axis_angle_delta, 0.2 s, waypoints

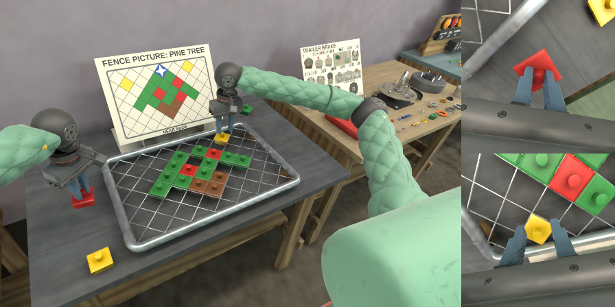R 745 -336 107, -1 0 -100, 26 97 0, 36. L 748 171 122, 0 0 -100, -43 91 0, 16. Base. Camera 143 245 710, 53 -55 -65, -68 -73 7

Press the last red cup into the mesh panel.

right position: 1.5 -3.7 -0.1; rotation: 0.23 -0.36 -0.90 1.1
left position: -1.3 -5.5 0.0; rotation: 0.02 0.01 -1.00 5.0; gripper: 0.0
base: 0.0 0.0 0.0
